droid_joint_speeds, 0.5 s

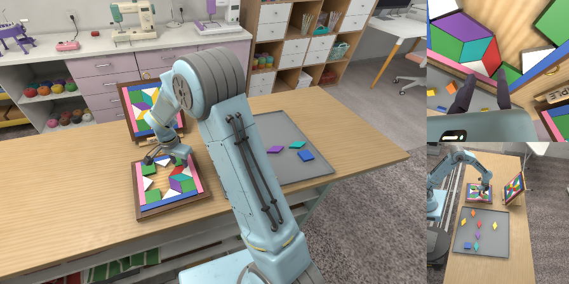R joints -18 34 3 105 -21 55 54, 517 156 930, -8 -8 -99, 68 72 -11, 40. Torso joints 516. Base. Head -17 45. Camera 18 161 1506, 68 -21 -71, -29 -96 0

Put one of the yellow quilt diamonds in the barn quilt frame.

[0.44, 0.05, -0.08, -0.17, 0.09, 0.04, -0.25, 0.45, 0.001, 0.000, 0.000, 0.000, 0.00, 0.00]
